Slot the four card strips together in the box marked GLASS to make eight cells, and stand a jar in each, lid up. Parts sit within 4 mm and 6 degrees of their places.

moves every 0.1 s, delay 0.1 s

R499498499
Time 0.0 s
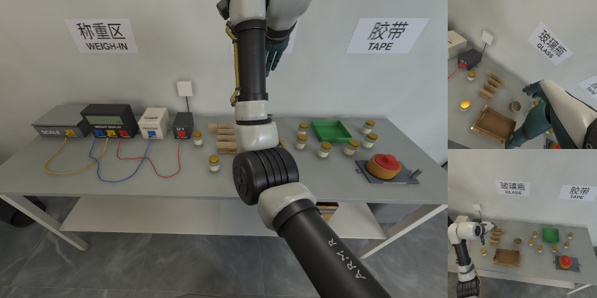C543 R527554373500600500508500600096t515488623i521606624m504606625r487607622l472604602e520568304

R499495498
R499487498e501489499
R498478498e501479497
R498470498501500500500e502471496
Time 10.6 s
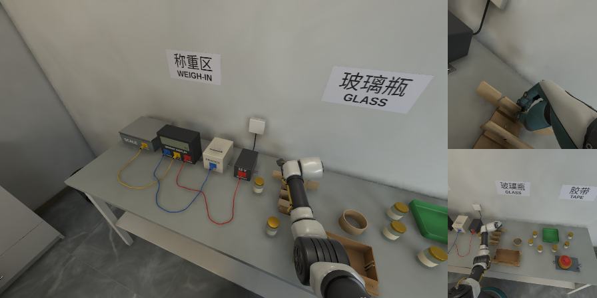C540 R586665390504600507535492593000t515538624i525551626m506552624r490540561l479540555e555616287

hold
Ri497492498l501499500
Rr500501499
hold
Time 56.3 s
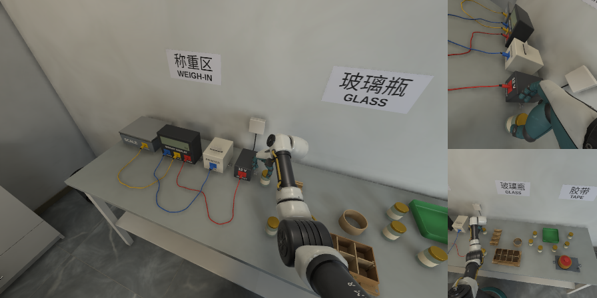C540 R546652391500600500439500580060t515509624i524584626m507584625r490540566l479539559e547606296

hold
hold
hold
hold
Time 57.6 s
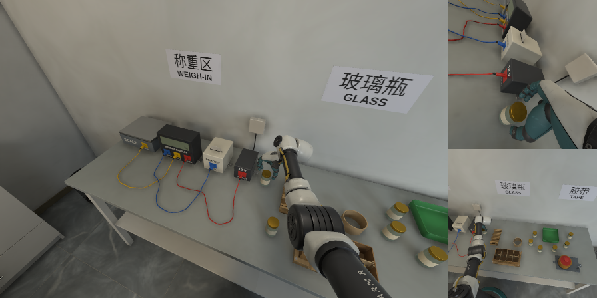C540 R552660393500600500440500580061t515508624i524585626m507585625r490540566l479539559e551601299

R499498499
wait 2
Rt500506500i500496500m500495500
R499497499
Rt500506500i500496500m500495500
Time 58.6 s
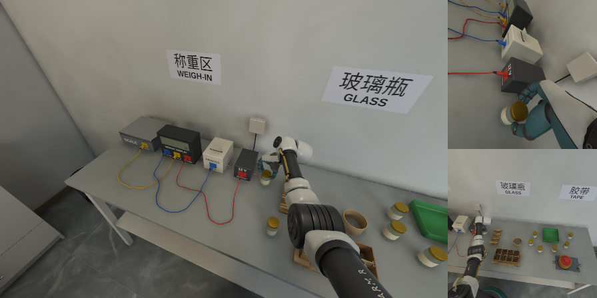C540 R552660394500600500440500580046t515516624i524578626m507577625r490540566l479539559e551600299

Rt500504500i500494500m500495500
Rt500499500i500494500m500495500
Rt500503500i500498500m500499500
Rt501511498i500497499m499498499r500500498l500501499
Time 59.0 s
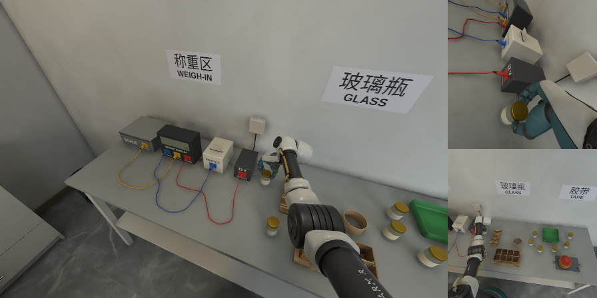C540 R552660394500600500440500580040t515517624i524572626m507571625r490540566l479539559e551600299

R499496498t502519496i499495498m499496498r500500497l501500497
R499487498t502518496i499492498m500493498l501501497
R499474498t501517497i499490498m500491498r500500497
R498456499i499489498r500500497l501501498
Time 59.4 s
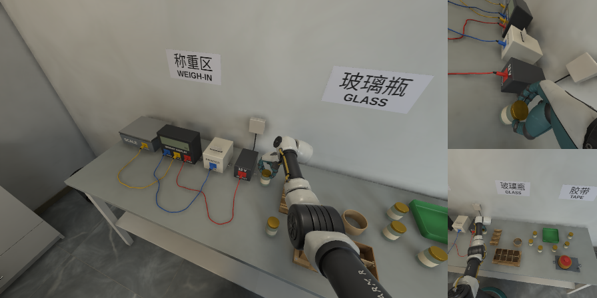C540 R552659393500600500440500580037t515520624i524573625m506572625r490540564l479539557e551601299

R499443497500501500500l500500498
R504445488500505500500r500500497l500500498
R509457476499508500500
R514471464499511500500i499491498r500501497l500501498
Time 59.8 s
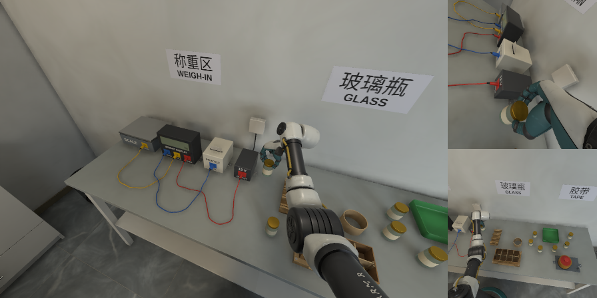C540 R553639391500600501443500582037t515519624i524572625m506571625r491540560l479540554e551606295

R518482453500513500500
R522493444499515500500
R524498439499515500500r499501498l500501498
R526499437499516500500
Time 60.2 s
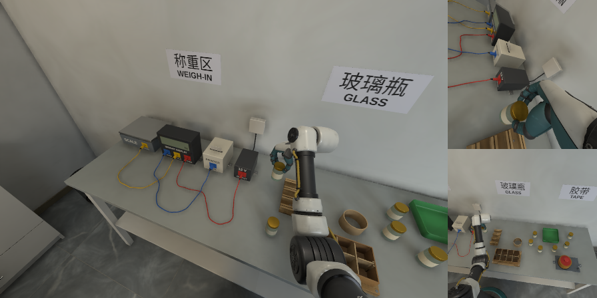C540 R560632375500600501456499590037t515519624i524572625m506571625r491541558l479541552e553617285

R526500436499516500500
R526500435499516500500
R526500436499516500500
R526502437499516500500
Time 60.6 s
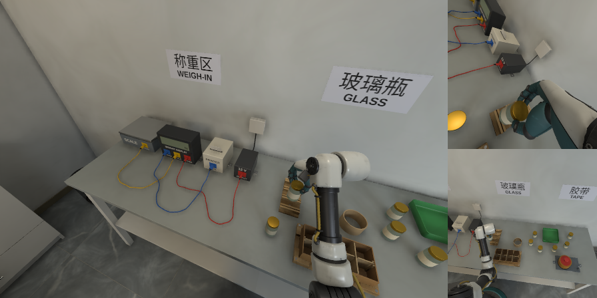C540 R570632351500600501477499597037t515519624i524572625m506571625r490542556l478542551e562630265

R524509440499516500500
R519517450499513500500
R510521470499508501500
R503520488500504500500
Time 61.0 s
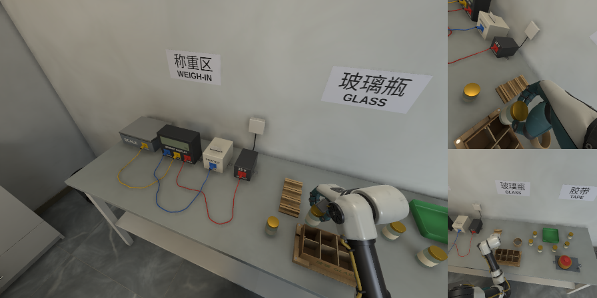C540 R579636328500600500497500600037t515519624i524572625m506571625r490542556l478542551e580633239

R499512499
R498505501
R499500501499500500500
hold
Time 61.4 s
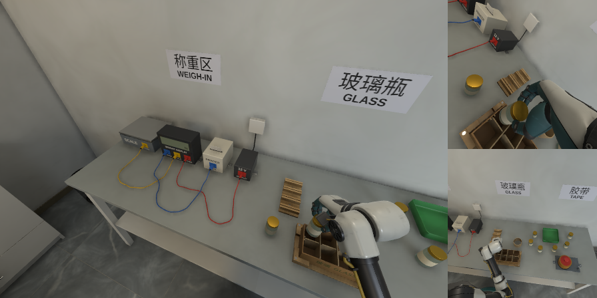C540 R580642325500600500501500600037t515519624i524572625m506571625r490542556l478542551e580633232

hold
hold
hold
hold
R498498501
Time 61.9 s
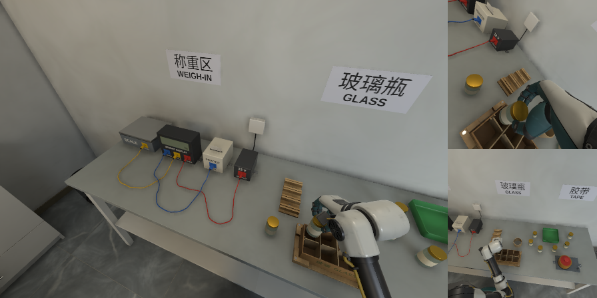C540 R580642325500600500501500600037t515519624i524572625m506571625r490542556l478542551e580633232

hold
R498498501
hold
hold
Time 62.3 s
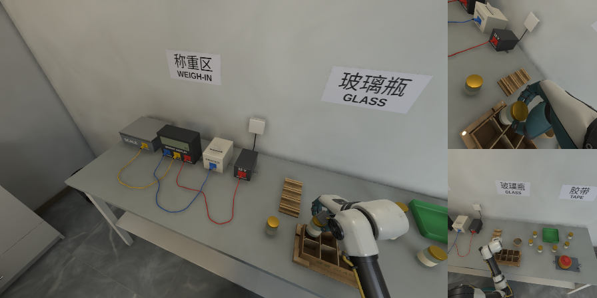C540 R580642326500600500501500600037t515519624i524572625m506571625r490542556l478542551e580633233

R499503499501500498500
R499508498502500497500
R499510498
R499508500
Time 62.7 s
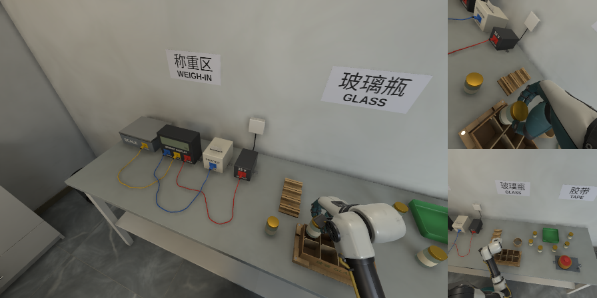C540 R580644325502600501501499600037t515519624i524572625m506571625r490542556l478542551e578634232

R499510500
R499513500
R499517500
R499519501
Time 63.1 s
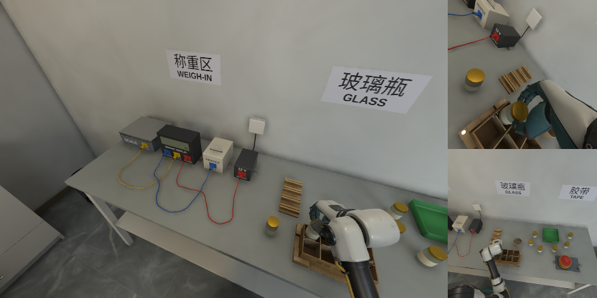C540 R580649325502600501501499600037t515519624i524572625m506571625r490542556l478542551e575635229

R498520500
R498519500
R499515500
R499510500
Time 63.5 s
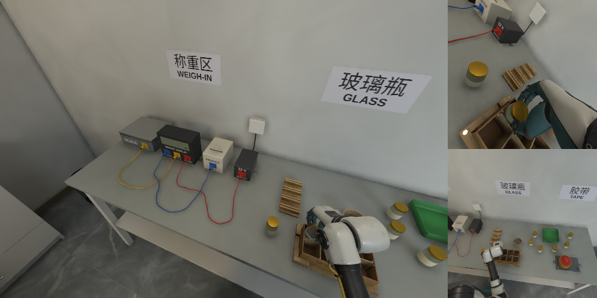C540 R580658325502600501501499600037t515519624i524572625m506571625r490542556l478542551e571636226

R499505500
R499501500
hold
hold
hold
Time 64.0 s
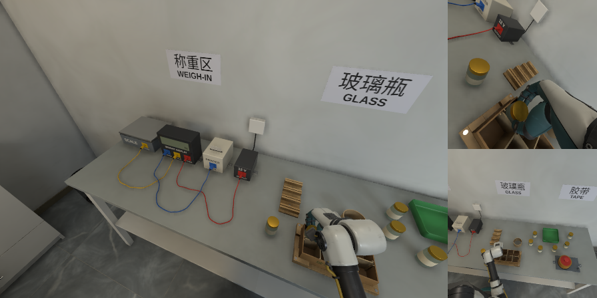C540 R580659325502600501501499600037t515519624i524572625m506571625r490542556l478542551e571637226

R499499500t501514498i499493499m500494498r500501500
Rt500505500i500498500m500498500
Rt500499500i500501500m500501500r500499500
R499497500t500497500i500503500m500503500r500499500
R499488500500498500500t500495500i500505500m500505500
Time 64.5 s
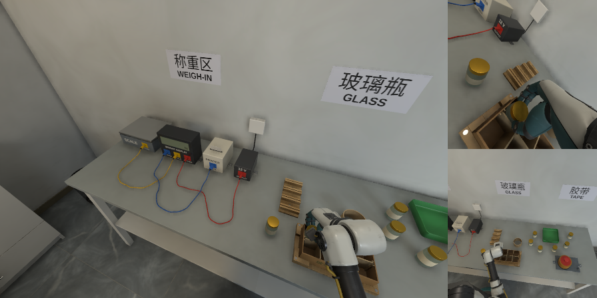C540 R580659325502600501501499600040t515518625i524573626m506572626r490542556l478542551e571637226

R500478500500495500500t500488500i500512500m500514500r500500503l500499503
R507471501500488500500t500492500i500510500m500511500r500499503
R514470501500481500500i500506500r500499507l501498506
R520472501500477500500l500499504
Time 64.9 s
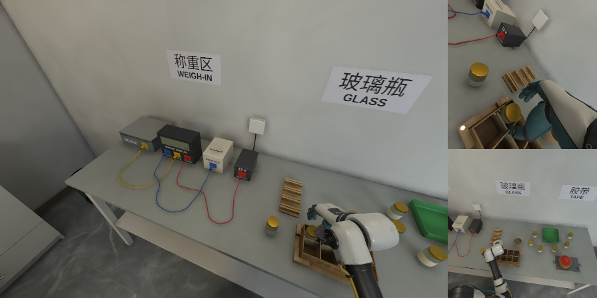C540 R583650325503600502486499599062t515508625i524585626m506585626r490540560l478540554e587630226

R525480500499477501500
R529488500499478501500t500501500r500500502l500500502
R533493500499477501500r500500502
R539495501499474501500r500500502l501500502
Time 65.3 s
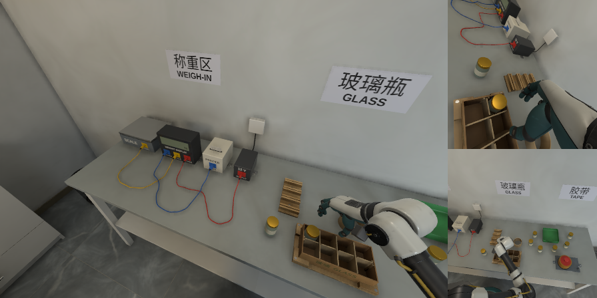C540 R592645325502600501460500592062t515508625i524585626m506585626r490540564l478539558e609611225

R546497502499471501500
R549497502500469501500
R546498502500470501500
R535498501500475501500
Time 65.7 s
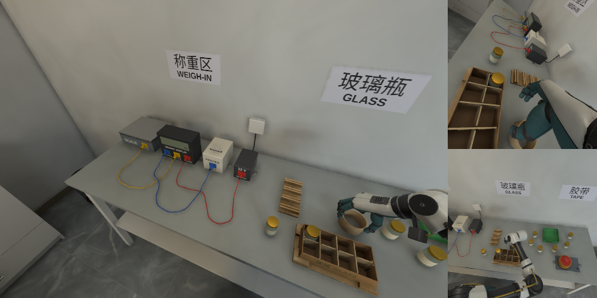C540 R613644326500600500425500566061t515509625i524585626m506585626r490540566l479539559e619596233

R523498500500482500500
R511498499500490500500
hold
hold
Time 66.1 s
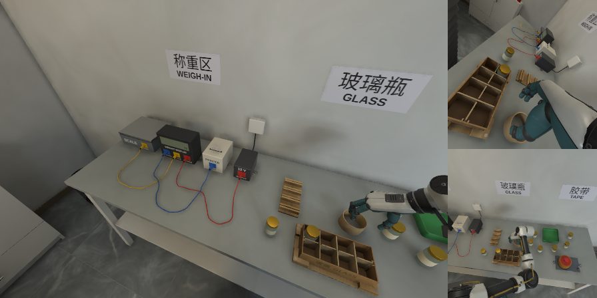C540 R619644325499600500415499552061t515509625i524585626m506585626r490540566l479539559e617599240

hold
hold
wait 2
B499498501
B497496502
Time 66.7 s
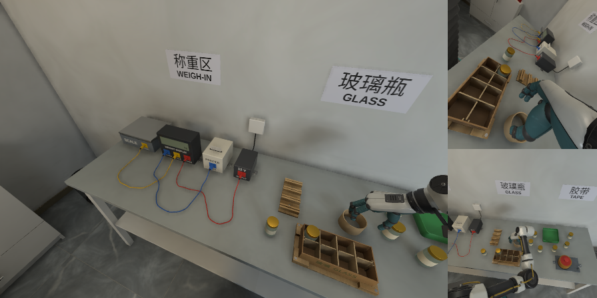C540 R619644326500600500415499552061t515509625i524585626m506585626r490540566l479539559e617599240

B495493503
B494491504
B493488505
B491486507
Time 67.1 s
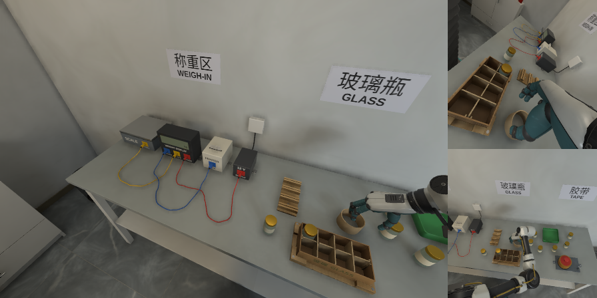C540 R619644325500600500415499552061t515509625i524585626m506585626r490540566l479539559e617599240

B489483508
B487481509
B486479510
B485477511
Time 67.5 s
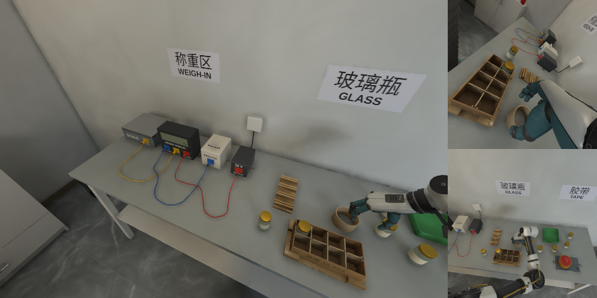C540 R619644325500600500415499552061t515509625i524585626m506585626r490540566l479539559e617599240

B483474512
B482472513
B481471514
B480469514
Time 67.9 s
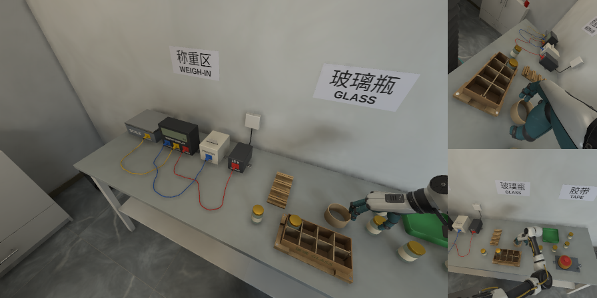C540 R619644325500600500415499552061t515509625i524585626m506585626r490540566l479539559e617599240

B479468515
B478466516
B478465517
B477463517
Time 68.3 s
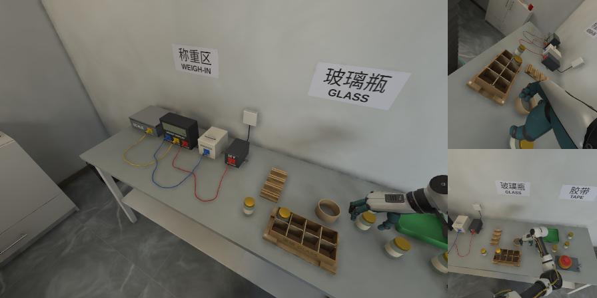C540 R619644325500600500415500552061t515509625i524585626m506585626r490540566l479539559e616599241

B476463517
B475462517
B475462518
B475461518
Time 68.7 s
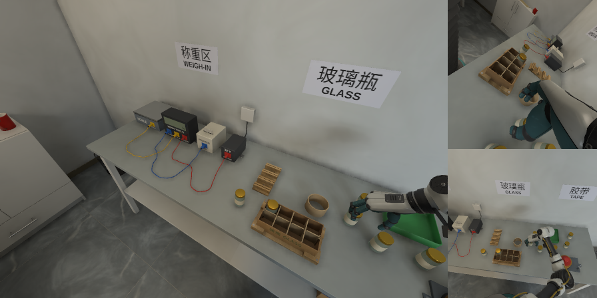C540 R619644326500600500415499552061t515509625i524585626m506585626r490540566l479539559e615599241

B475461519
B475461518
B475461518
B475461518
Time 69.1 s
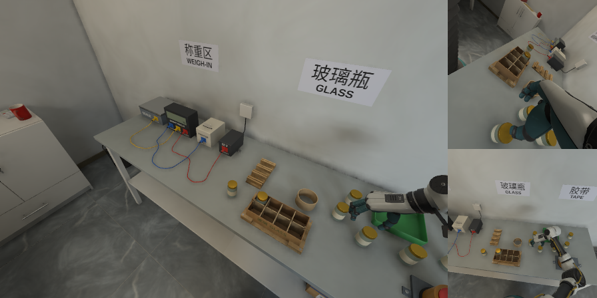C540 R619644326500600500415499552061t515509625i524585626m506585626r490540566l479539559e617599240

B475461518
B476462518
B477463517
B477464517
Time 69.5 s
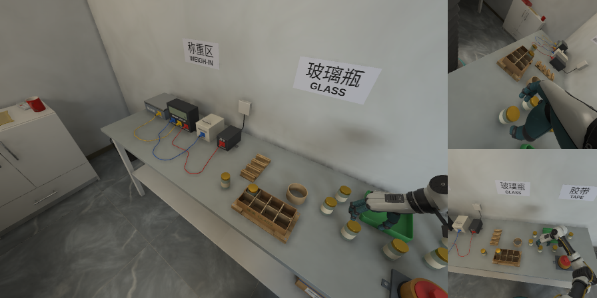C540 R619644326500600500415499552061t515509625i524585626m506585626r490540566l479539559e617599240

B477465516
B478466516
B479468515
B480469515
